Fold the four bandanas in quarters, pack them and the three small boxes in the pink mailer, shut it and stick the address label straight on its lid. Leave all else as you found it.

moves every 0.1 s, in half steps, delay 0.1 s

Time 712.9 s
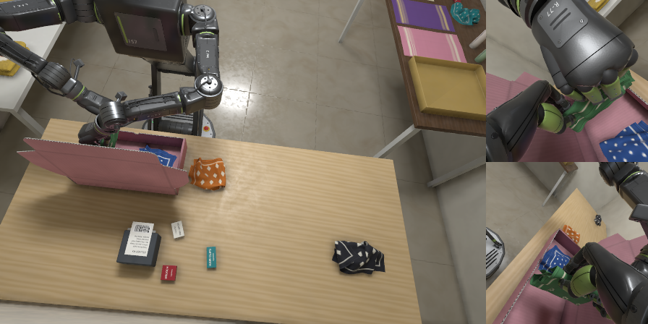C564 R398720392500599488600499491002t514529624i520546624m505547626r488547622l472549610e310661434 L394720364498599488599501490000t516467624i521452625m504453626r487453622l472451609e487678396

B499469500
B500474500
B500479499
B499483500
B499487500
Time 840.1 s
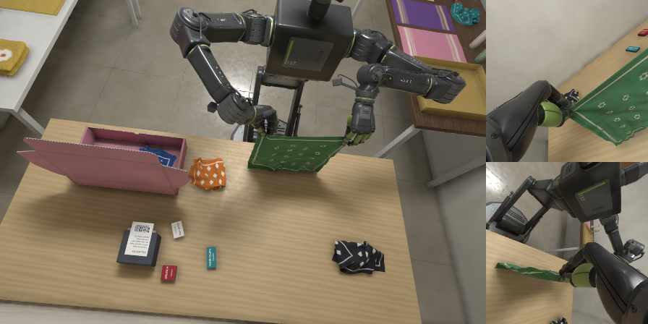C564 R540696371541588476549501587000t513541626i522549625m504550626r488547622l472549609e475643423 L611696365498597477507523597000t515454623i522446627m504451625r487453621l472451610e689665406

R498528471492500502500 L498528471491500500500
R497528465491500500500 L498528464491500500500
R497528463491500500500 L497530463492500502500
R496528463492500502500 L497528465492500502500
R498528467492500502500 L497528470491502500500
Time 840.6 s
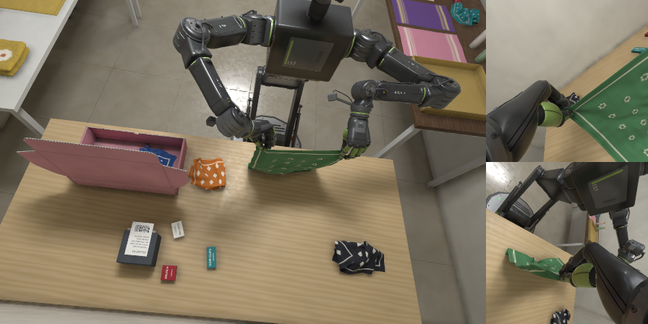C564 R539704362540587470549507587000t513541626i522549625m504550626r488547622l472549609e477647419 L610704356498596471507529595000t515454623i522446627m504451625r487453621l472451610e689669405

R498526471491500500500 L497528470491500500500
R498526471491500500500 L498528471491500500500
R498528471493500499500 L498526471492500502500
R497528470494500501500 L499528469494500501500
R497528470492500502500 L497528470493500499500
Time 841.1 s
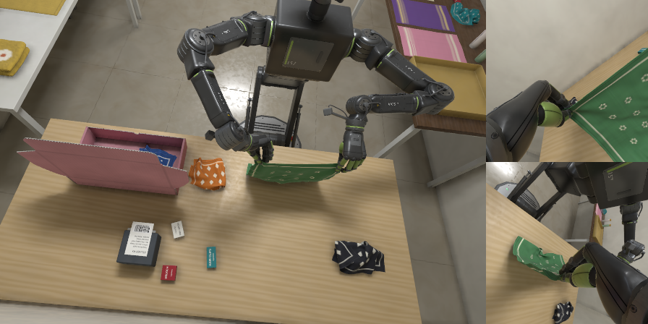C564 R538713352540584464549514586000t513541626i522549625m504550626r488547622l472549609e481653413 L610713345497593464507536593000t515454623i522446627m504451625r487453621l472451610e688676403

R497528470491500500500 L497528470491500500500e489514492
R497526470491500500500e518514483 L498528471492500502500
R496528472492500502500 L498526471492500502500
R498526471492500502500 L498528471492500502500
R497528470493500499500 L497528470491500500500
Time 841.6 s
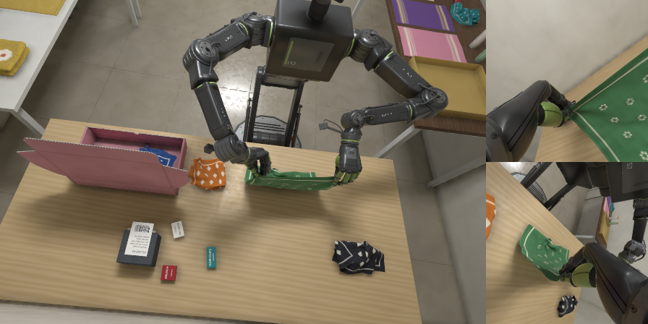C564 R538721343539582458549520585000t513541626i522549625m504550626r488547622l472549609e485657408 L609721336497590457507543590000t515454623i522446627m504451625r487453621l472451610e685681401

R498528471491500500500 L497528470491500500500
R498528471491500500500 L498528471491500500500
R498526471491500500500 L498528471491500500500
R498526471491500500500 L498528471491500500500
R496528472492502502500 L498528471492500502500
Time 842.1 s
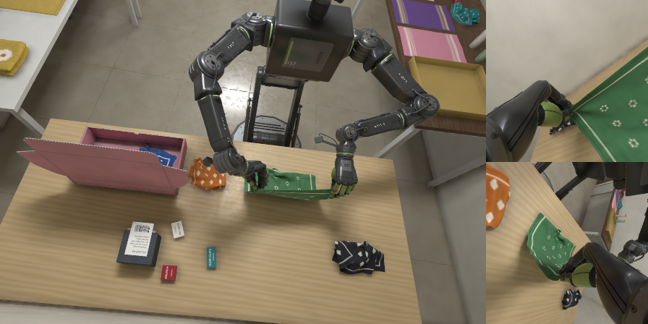C564 R537729333539578452549527583000t513541626i522549625m504550627r488547622l472549609e490664404 L608730327497587450507550586000t515454623i522446627m504451625r487453621l472451610e682688399

R496528472492502502500 L498526471492500502500
R497520479491500500500 L499520478492500502500e487510493
R499514487 L499514487494500501500e494506497
R500506496 L498504497
L500500500
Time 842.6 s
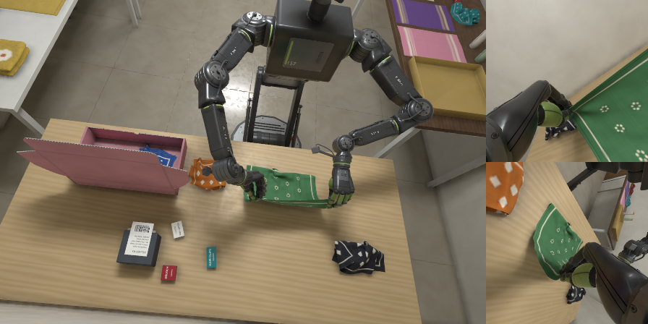C564 R537735327539576448549531582000t513541626i522549625m504550627r488547622l472549609e493669401 L608735321496584446506554584000t515454623i522447627m504451625r487453621l472451610e680691398

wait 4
R499496503
L498496501
hold
R499498503
hold
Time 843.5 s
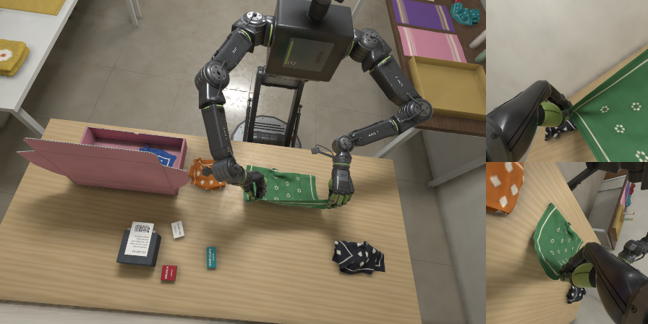C564 R536735327538576448549531581000t513541626i522549625m504550627r488547622l472549609e493669401 L607735321496584446506554584000t515454623i522447627m504451625r487453621l472451610e680691398

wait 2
B501500500
B507500500
B519500501
B530500502
B537501503
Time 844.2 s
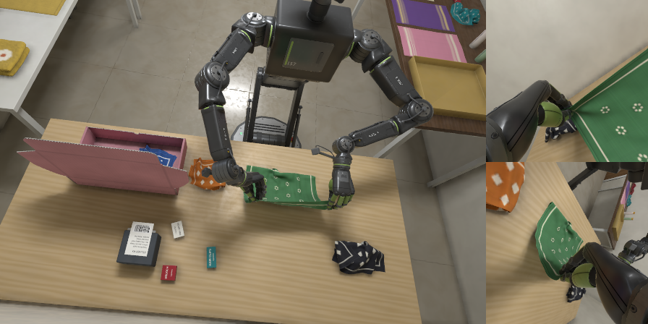C564 R536734323539576447549532581000t513541626i522549625m504550627r488547622l472549609e493669393 L607734317496584445506555583000t515454623i522447627m504451625r487453621l472451610e679691391

B536501503
B529500502
B517500501
hold
hold
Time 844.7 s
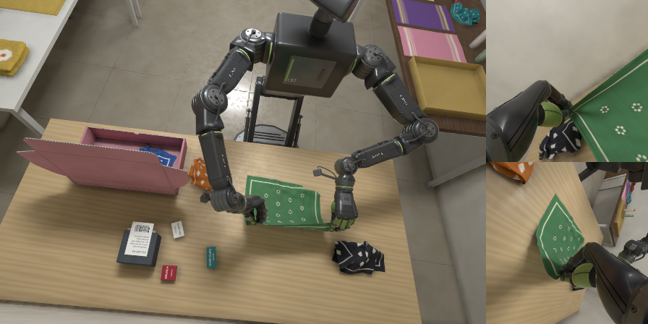C564 R537736306539576449548531582000t513541626i522549625m504550627r488547622l472549609e492668381 L607736300496584446505554584000t515454623i522447627m504451625r487453621l472451610e680691379

R499494510498500501500
hold
R501506493
hold
hold
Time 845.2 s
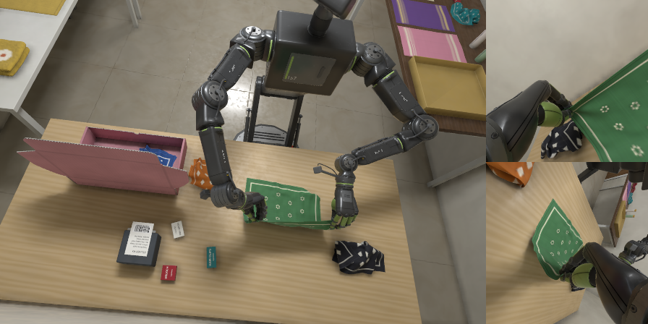C564 R536735307539576448548532582000t513541626i522549625m504550627r488547622l472549609e493669381 L608735302496584446505554584000t515454623i522447627m504451625r487453621l472451610e679691379

hold
hold
hold
hold
hold
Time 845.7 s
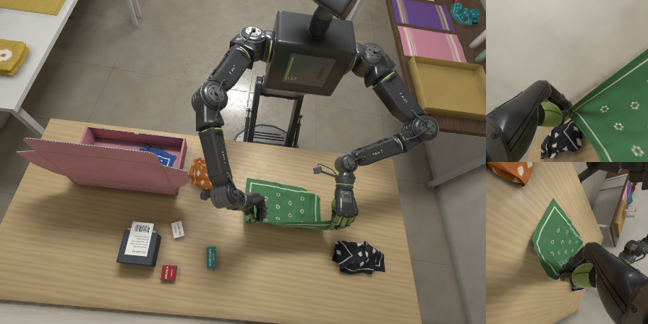C564 R536735307539576448548532582000t513541626i522549625m504550627r488547622l472549609e493669381 L608735302496584446505554584000t515454623i522447627m504451625r487453621l472451610e679691379

hold
hold
R497498499496500500500 L497498499498500501500
R493498492491500500500 L494498494496500500500
R490498487489500501500 L490498487496500500500
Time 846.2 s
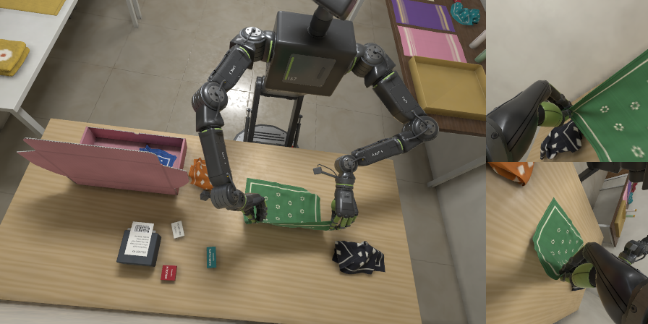C564 R536735306539575446548533581000t513541626i522549625m504550627r488547622l472549609e492669381 L607735301496584445505555583000t515454623i522447627m504451625r487453621l472451610e678691379

R489500483487500501500 L489500483494500501500
R488500482485500502500 L488500482493502499500
R488500482485502502500 L489498483493502499500
R489500483484502500500 L489498483494500501500
R489500483484500500500 L489500483494500501500
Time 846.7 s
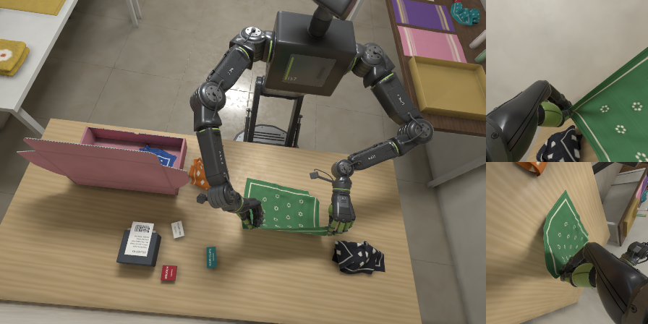C564 R533735301538568437548544576000t513541626i522549625m504550627r488547622l472549609e490670382 L604735296496580441506560580000t515454623i522447627m504451625r487453621l472451610e674694377

R488500482483500503500 L490498483491500500500
R488500482485500502500 L489498483
R490498487487500501500 L492498486496502500500
R493498492491500500500 L495498491496502500500
hold
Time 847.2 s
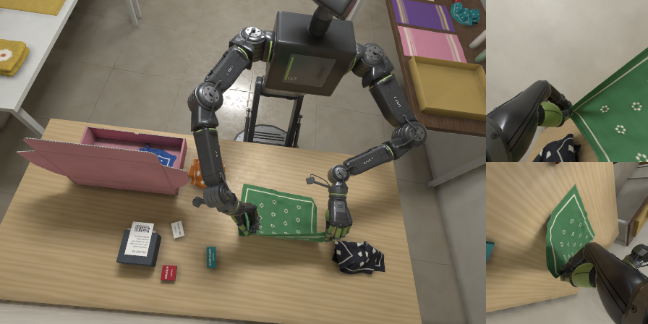C564 R530736295537559428548554569000t513542625i522549625m504550627r488547622l472549609e489671382 L601736291495577437506564577000t515454623i522447627m504451625r487453621l472451610e671696376

R501498502
hold
hold
hold
hold
R500498512503502501500 L500498504
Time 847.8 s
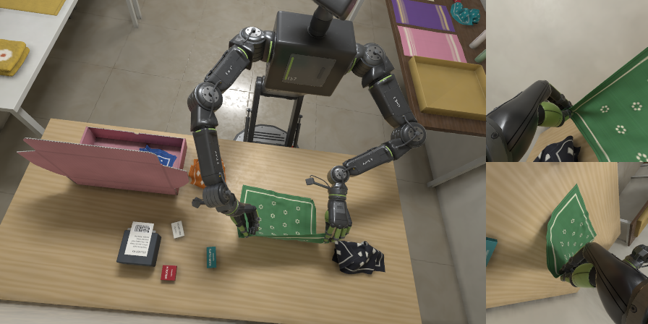C564 R530736295537558428548555569000t513542625i522549625m504550627r488547622l472549609e489672382 L601736290495577436506564577000t515454623i522447627m504451625r487453621l472451610e671696376

R501498522504502500500 L502500508502502499500
R500500530506504499500 L502500512504504500500e504490500
R500502537511504499500 L503502517504504500500
R501504538512504498500 L502502520504504500500
R501504538511504499500 L503506519506504499500
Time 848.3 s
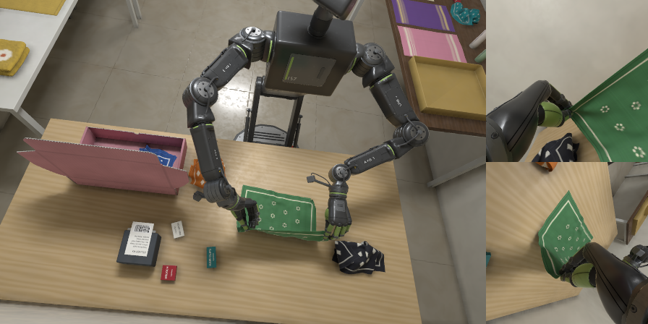C564 R530737303535564432550549571000t513542625i522549625m504550627r488547622l472549609e484669385 L601737294493579439509561578000t515454623i522447627m504451625r487453621l472451610e673695377

R503504537511504499500 L503506521506504499500
R502506536511504499500 L504506523504504500500
R503508537508504498500 L503510526504502500500
R503510537506502499500 L504510528504502500500
R503512537506502499500 L502512533
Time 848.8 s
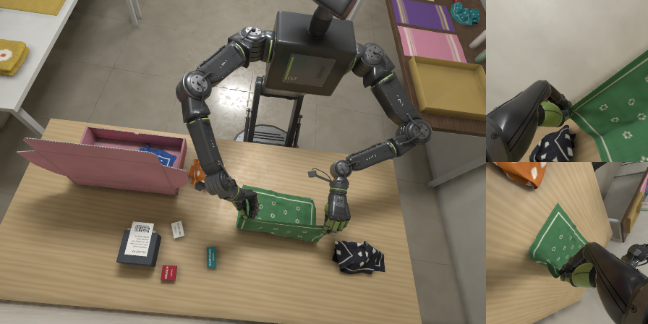C564 R530740312534569436553542573000t513541625i522549625m504550627r488547622l472549609e479667389 L602740300492582443511557581000t515454623i522447627m504451625r487453621l472451610e676695378

R502512536508502498500 L503514535503502501500e511502508
R502514536508502498500 L505514534503502501500
R502516536506502499500 L504512532502502499500
R503516535507502501500 L503518535503502498500
R503514535507502501500 L503518535
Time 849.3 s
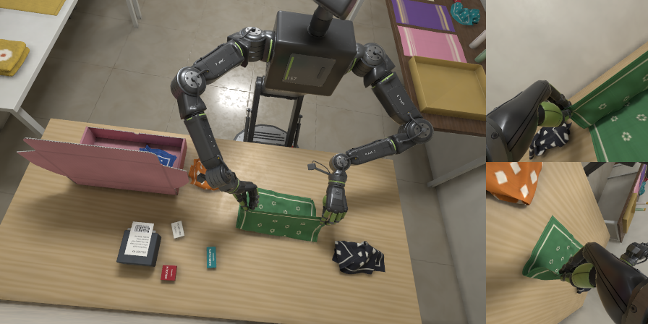C564 R531744321533572440555537575000t513541625i522549625m504550627r487548622l472549609e476667392 L602744308492583445513556582000t515454623i522447627m504451625r487453621l472451610e679696381

R502516533e487510510 L505518534500502500500
R502518533 L504516532498502501500
R502518533499500498500 L501518531498502501500
R501518531497500499500 L501520531497502502500e505512509
R501522534 L503522530496500500500
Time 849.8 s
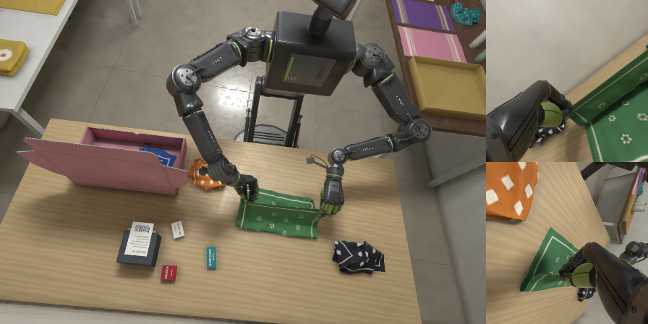C564 R531750330533573440556536575000t513541625i522549625m504550627r487548622l472549609e471668396 L603750317490582444514557581000t515454623i522447627m504451625r487453621l472451610e682701384

R502522533498502501500e484516513 L503522530496500500500
R501524531497502499500e480522518 L502522529497502502500
R501522531497500499500e486518512 L502524529497502502500
R503522530498500501500 L502524529496500500500
R502524529498500501500 L502524529496500500500
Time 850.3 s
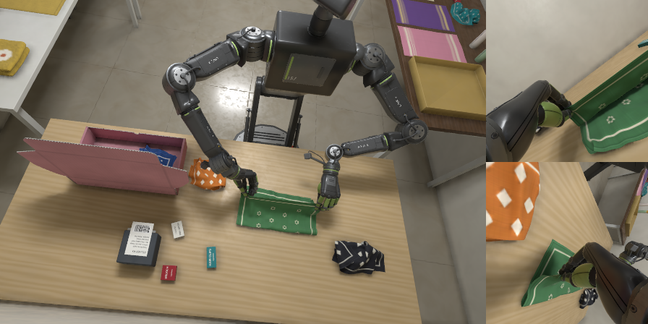C564 R532756338532572439556538574000t513541625i522549625m504550627r487548622l472549609e467671399 L603756324490580441514559579000t515454623i522447627m504451625r487453621l472451610e682705387

R501518522497500499500 L501518522496502500500
R502512515 L502514515
R500506509 L502506508498500501500
R500500504
hold
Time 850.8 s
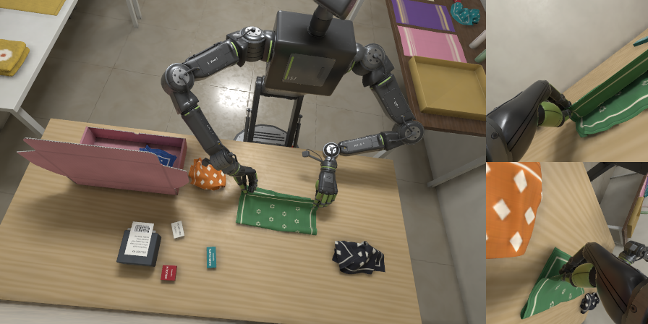C564 R532760342532571438556538573000t513541625i522549625m504550627r487548622l472549609e466673401 L604760328489579439514562577000t515454623i522447627m504451625r487453621l472451610e683709389

hold
R500490496 L502490495
R499482487 L499482487502500499500
R500474479503502501500 L500476475504500500500
R502470474 L499470469e497474483
R500468470502500499500 L499468466503500498500
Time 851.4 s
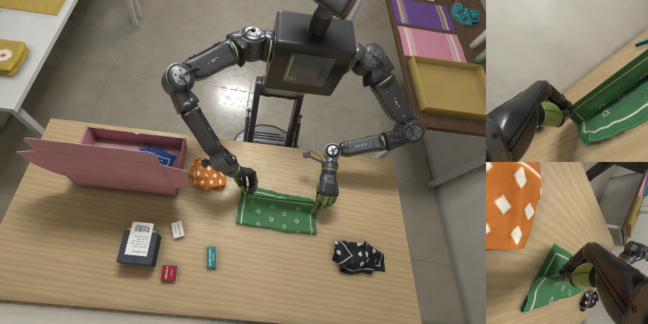C564 R532757339532572438557538573000t513541625i522549625m504550627r487548622l472549609e467672400 L603757325489580441514560579000t515454623i522447627m504451625r487453621l472451610e682707388

R500470470503500498500 L498470467503500498500
R499470469 L498470467504500500500
R499472469503500501500 L498472467
R499474469503500501500 L498474464503500501500
R498474467 L498474464
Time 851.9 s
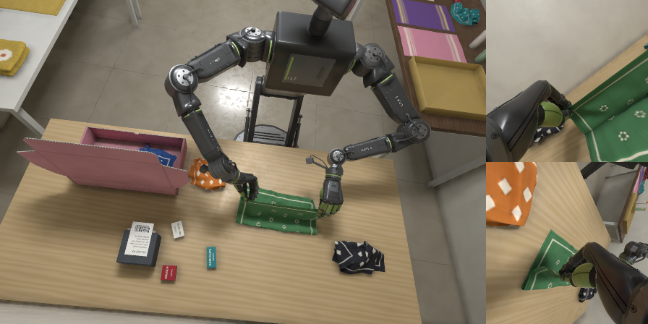C564 R532750330532574440557536574000t513541625i522549625m504550627r487548622l472549609e470670396 L603750315490582444514557581000t515454623i522447627m504451625r487453621l472451610e681701384

R498476467497500499500 L498474464e490478485
R497476465494500501500 L498474464497500499500
R498476464492500502500 L497476463496500500500
R497476463492500502500 L497478461496500500500
R497478463492500502500 L497478461494500501500
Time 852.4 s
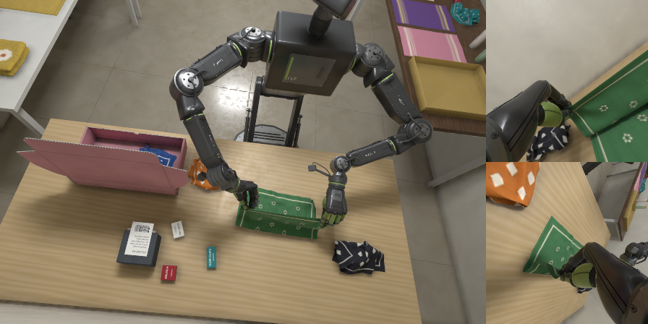C564 R531743320532572438556538573000t513541625i522549625m504550627r488547622l472549609e474670393 L602743305490582443514558580000t515454623i522447627m504451625r487453621l472451610e678696380

R498480464491502500500 L497480463494500501500
R498486467491502500500 L497486465496500500500e484492488
R498492467492500502500 L495492466496500500500e479496487
R497508470490500503500 L495510466494500501500e476512490
R499522473490500503500 L497524470494500501500
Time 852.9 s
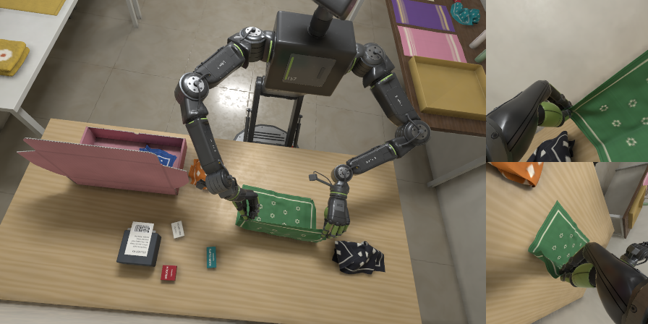C564 R530740308531567433556545570000t513541625i522549625m504550627r488547622l472549609e480671388 L600740293489579439514562577000t515454623i522447627m504451625r487453621l472451610e673696377

R499526487496500500500 L498528485
R500520504 L501520502
R502512524504500500500 L502514524503500501500
R503510539508500498500 L503510539
R505508550510500497500 L507510549504500500500
